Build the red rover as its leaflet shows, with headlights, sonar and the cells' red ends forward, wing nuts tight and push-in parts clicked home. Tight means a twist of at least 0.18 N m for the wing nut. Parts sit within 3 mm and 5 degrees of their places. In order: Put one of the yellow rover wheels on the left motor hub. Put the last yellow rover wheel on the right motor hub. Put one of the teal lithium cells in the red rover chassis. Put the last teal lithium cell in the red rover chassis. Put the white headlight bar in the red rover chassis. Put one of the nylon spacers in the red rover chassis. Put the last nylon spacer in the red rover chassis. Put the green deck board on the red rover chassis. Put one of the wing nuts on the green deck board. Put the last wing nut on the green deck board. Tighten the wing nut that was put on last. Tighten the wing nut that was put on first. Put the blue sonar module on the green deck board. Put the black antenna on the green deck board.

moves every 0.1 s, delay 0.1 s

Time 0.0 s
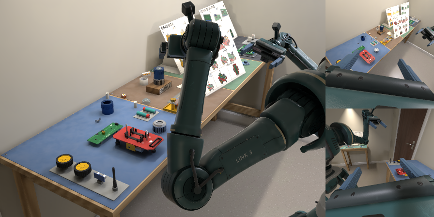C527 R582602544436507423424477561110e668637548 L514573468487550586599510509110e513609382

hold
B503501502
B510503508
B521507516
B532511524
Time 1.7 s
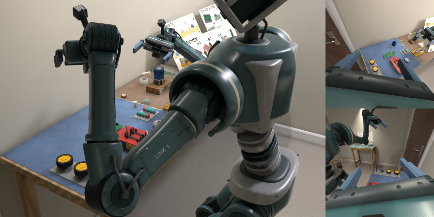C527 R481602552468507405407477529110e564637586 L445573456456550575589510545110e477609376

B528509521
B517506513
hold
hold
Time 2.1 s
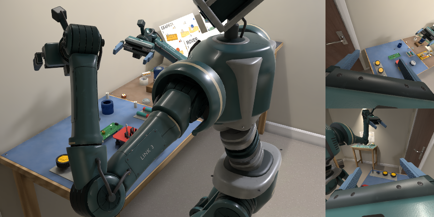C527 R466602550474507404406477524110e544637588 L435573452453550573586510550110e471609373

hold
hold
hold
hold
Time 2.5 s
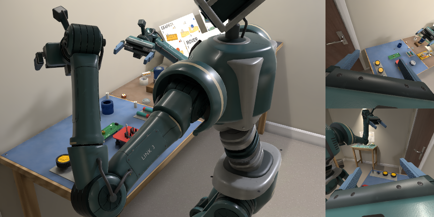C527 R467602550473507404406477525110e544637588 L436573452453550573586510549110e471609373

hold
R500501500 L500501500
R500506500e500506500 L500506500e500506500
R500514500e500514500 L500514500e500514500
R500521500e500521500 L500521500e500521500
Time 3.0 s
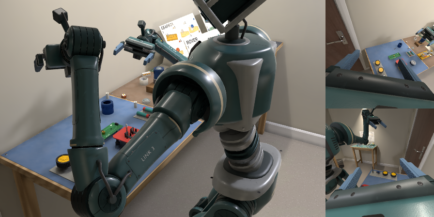C527 R467603550473507404406477525110e544638588 L436575452453550573586510549110e471610373

R500523500e500522500 L500523500e500523500
R500520500e499521500 L500520500e500520499
R500513500e499514501 L500513500e500512499
hold
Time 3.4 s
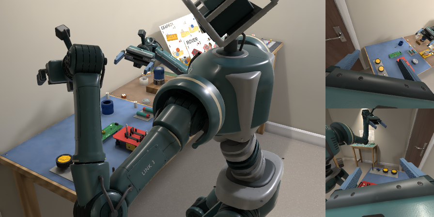C527 R467612550473507404406477525110e544646588 L436584452453550573586510549110e471619373

hold
hold
hold
hold
R500500500
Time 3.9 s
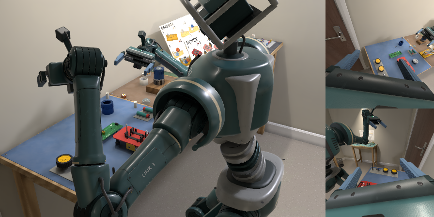C527 R467613550473507404406477525110e544648589 L436584452453550573586510549110e471620373

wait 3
L499500501
L499501503
L498502506499500500500
L498503508498499499500e496494501
L497504510498499499500e495493502
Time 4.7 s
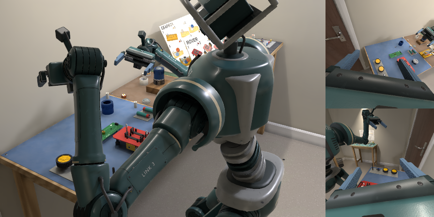C527 R467613550473507404406477525110e544648589 L436585453453550572586510549110e471619373

L497505511498499500500e496493501
L496507512497499500500e497490500
L495507513497498499500e496488500
L495509514497498499500e496486501
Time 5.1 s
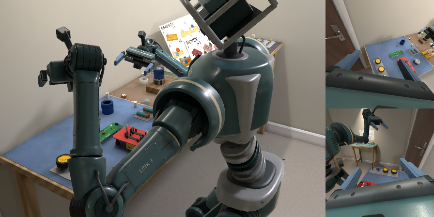C527 R467613550473507404406477525110e544648588 L434587458452553570586511550110e469616373

L494511514496497499500e497486498
L493513514496497499500e498485498
L493515512496497500500e500485498
L493517510496496500500e500486499
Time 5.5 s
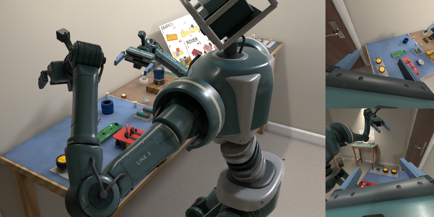C527 R467613550473507404406477525110e544648589 L431591463451558565584512553110e468609373

L492518508496495499500e501483498
L491519505495494499500e502482495
L491522502495494499500e506482494
L491523499496494499500e507484495
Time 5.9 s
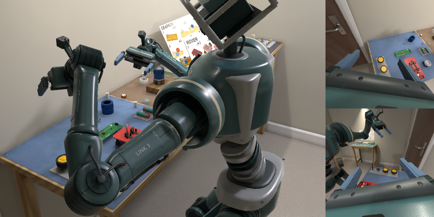C527 R467613550473507404406477525110e544648588 L428599467447562557580515558110e469602371

L490525496496493499500e508484494
L490525492497492499500e512481492
L490525488497492499500e512485493
L491524484498492499500e514490492
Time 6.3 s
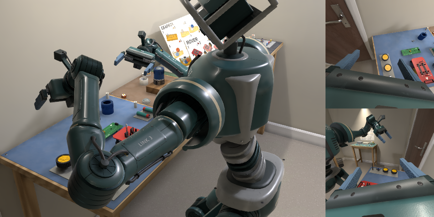C527 R467613550473507404406477525110e544648589 L424609465443566548575517564110e472595369

L492526482498491498500e514491492
L493527480499491497500e516491492
L495527479499491497500e517491491
L497526477500491497500e518494492
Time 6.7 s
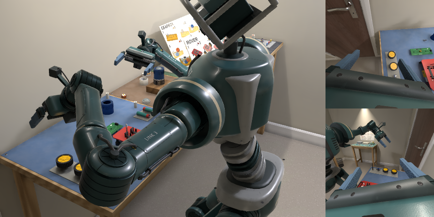C527 R467613550473507404406477525110e544648588 L421619458439569540567517573110e479591366

L498524477501491496500e517496493
L499523478501492496500e516499493
L501523479502492497500e517500493
L503521480502493497500e517500494
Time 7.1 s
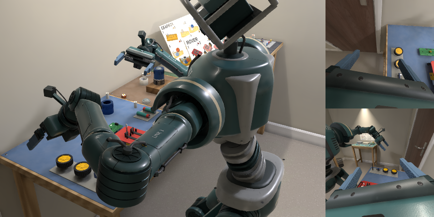C527 R467613550473507404406477525110e544648589 L420629449438572533558513580110e486589363

L504519482502493497500e516499494
L505518484503494497500e515501496
L505517486503494497500e514503495
L505515488503495497500e512503496
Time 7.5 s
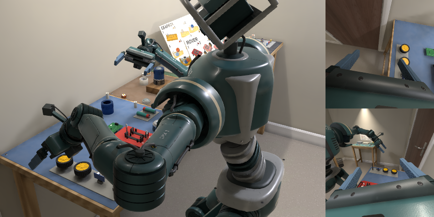C527 R467613550473507404406477525110e544648589 L422638442438573530550508586110e493589361

L505513490503496497500e510502498
L505511492502497497500e509503497
L504508494502497498500e506503499
L503506496e505502499
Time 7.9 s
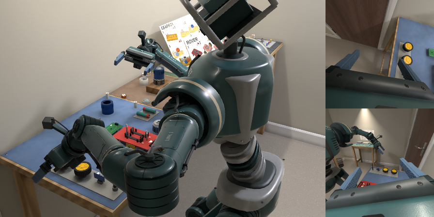C527 R467613550473507404406477525110e544648589 L424643438439574529545502589110e498590359

L502504497501498499500e504501498
hold
hold
L500501500
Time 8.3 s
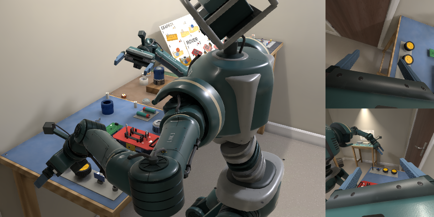C527 R467613550473507404406477525110e544648589 L425645436439574528542500591110e499591359

hold
hold
R500500499
R498502496501500498500
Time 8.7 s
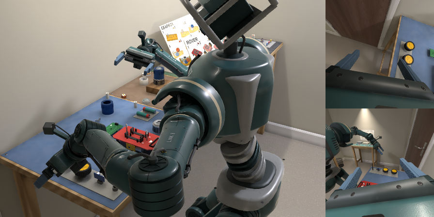C527 R467613550473507404406477525110e544648588 L425645436439574528542500591110e499591359

R494506491502500494500
R490510484504501490500
R486514477506502486500e488497497
R484518471508502483500e484496495
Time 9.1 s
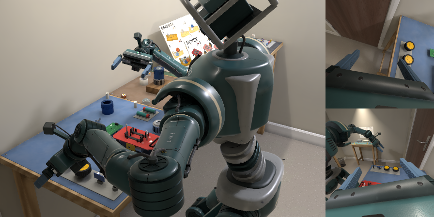C527 R464616545474514405404486524110e543647588 L425645436439574528542500591110e499591359

R482522467510504480500e482494495
R481525463512506478500e481492495
R481527461513508478500
R481529460514511479500
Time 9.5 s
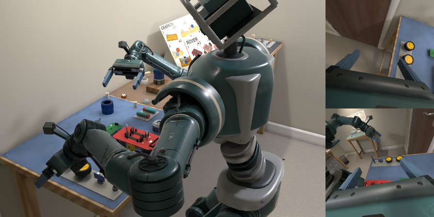C527 R457625530475536410405509530110e535645586 L425645436439574528542500591110e499591359

R482531460516513480500
R483530461517516483500
R485529463516518486500e477485492
R486527465515519490500e478483492
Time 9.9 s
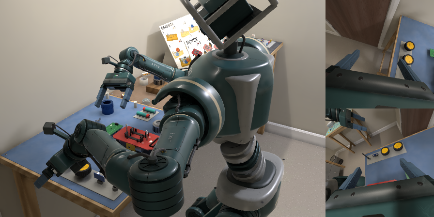C527 R450638513472562427418524552110e526640583 L425645436439574528542500591110e499591359

R487525468515519494500e478482491
R489521470513519499500e479482490
R491518472511518502500e481483491
R494514475508516504500e482482491
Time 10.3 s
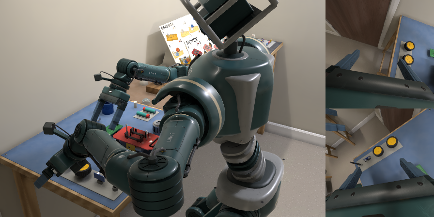C527 R446648500460577450436515576110e517633578 L425645436439574528542500591110e499590359

R495512477506514506500e484484491
R496510479504512507500e486484491
R498508482502509507500e489486493
R500506484501507507500e491488494
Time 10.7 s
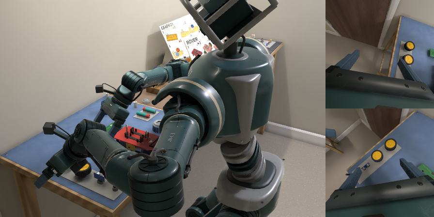C527 R444653490445576466451504587110e510626574 L425645436439574528542500591110e499591359

R500505487500505506500e493491495
R500503489499503505500e494492495
R501502493499502503500e496494497
R501502496500501502500e498497498
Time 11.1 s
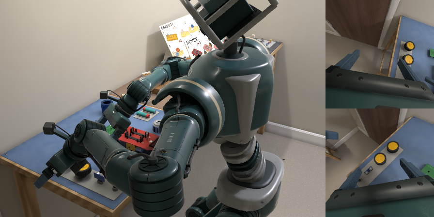C527 R444655485437571470457500590110e507621571 L425645436439574528542500591110e499591359

hold
hold
hold
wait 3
R498506499500500500466
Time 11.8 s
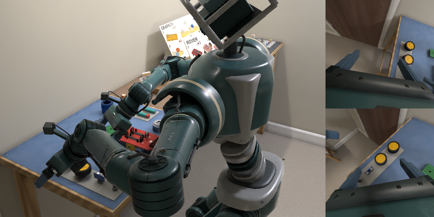C527 R445655485436571470457500591110e506621571 L425645436439574528542500591110e499591359

R496513499
R495516498
R494515498
R493515497
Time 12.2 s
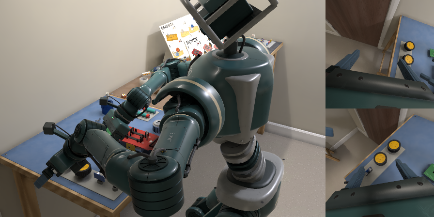C527 R443660484436571470458500591083e506623570 L425645436440574528542500591110e499591359

R493516497500501500500
R492515496
R491514496
R491513496
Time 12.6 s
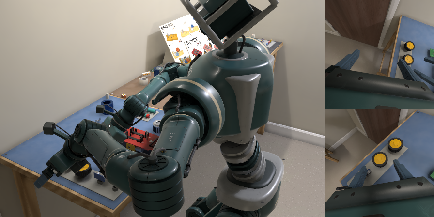C527 R440666482436571470458500591076e506626567 L425645436439574528542500591110e499591359

R490513496
R490512496
R489512496
R489511496
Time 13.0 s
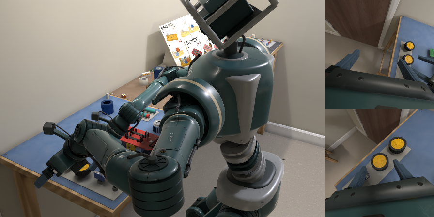C527 R436672481436571471458500591076e506629564 L425645436439574528542500591110e499591359

R489512495
R489512496
R491510496
R494506498
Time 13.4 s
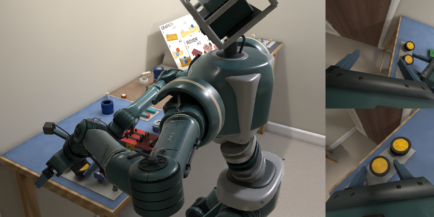C527 R431677478436571471458500591076e505631559 L425645436439574528542500591110e499591359

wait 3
R500500500
hold
hold
R500500500500500500471
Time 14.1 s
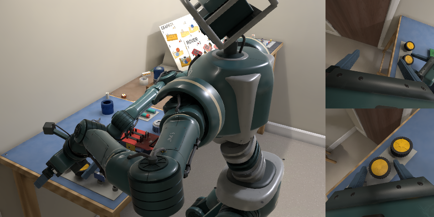C527 R430678478436571471458500591076e504631558 L425645436439574528542500591110e499591359

hold
hold
hold
hold
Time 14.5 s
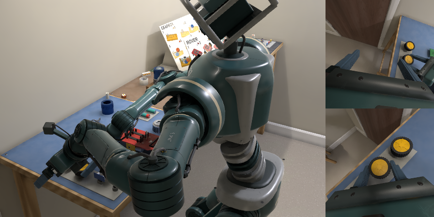C527 R430678478436571471458500591057e504631558 L425645436439574528542500591110e499591359

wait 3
R500487500e496489503 L500500500500500500466
R502473501498501499500
R507458507490507495500
R515453516481515490500 L499499503
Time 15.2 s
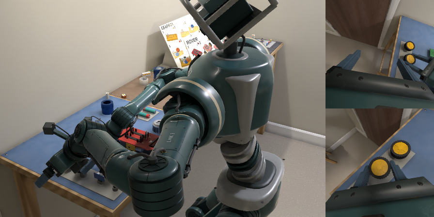C527 R430672478436571470459501591057e503628559 L425645436440574528542500591100e499591359

R522458526474522486500 L492499515500496500500
R528468532471525484500 L485499530499491500500
R530479535470526483500 L485504545499486501500
R531486536471525482500e532516531 L489509553499482502500
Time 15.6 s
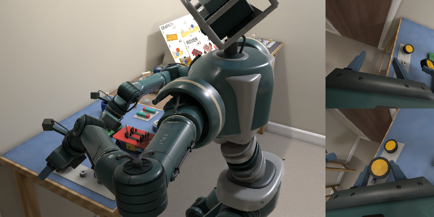C527 R439655488440572464488536592057e509629571 L422645442438575525537500593076e489594361

R532491537472525481500 L494513557500481503500
R533495538473525480500 L498515558500481504500
R535499539473526479500 L503519559500480504500e440535588
R536502540473527478500 L506523559500480505500e455531595
